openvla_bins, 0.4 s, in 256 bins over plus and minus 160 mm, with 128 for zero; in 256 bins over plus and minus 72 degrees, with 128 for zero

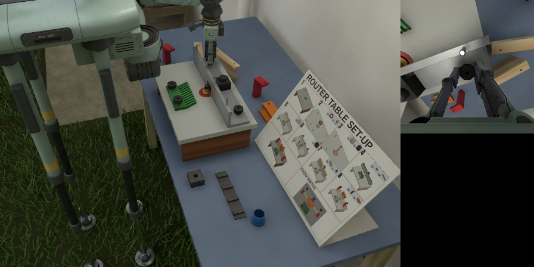R 40 -301 1510, -1 71 71, 4 -71 71, 31. Base. Camera 1030, 1 -70 -71

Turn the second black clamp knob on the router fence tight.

128 128 128 128 148 148 88 128 128 128
